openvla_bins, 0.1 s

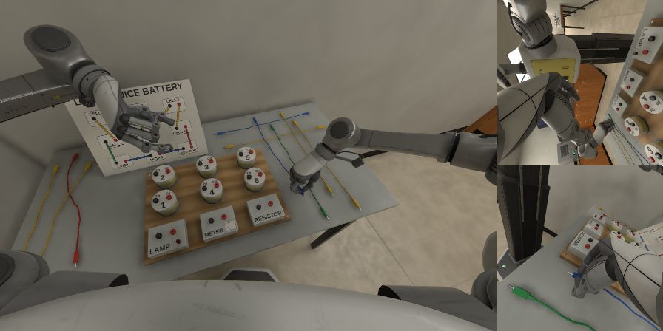R 184 90 628, 2 71 70, -94 26 -24, 0, tips 18 40 122, 19 61 123, 7 48 71, -11 45 64. L -186 -71 413, 77 22 60, -22 -79 57, 43, tips 12 -9 132, 16 -89 131, 6 -47 80, -11 -43 71. Base. Camera 616, 0 -59 -81

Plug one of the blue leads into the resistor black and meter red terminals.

132 119 120 138 119 128 0 128 128 128 128 128 128 128 128 128 128 128 128 133 128 131 130 128 129 75 129 125 126 128 131 127 128 128 128 128 128 128 128 128 128
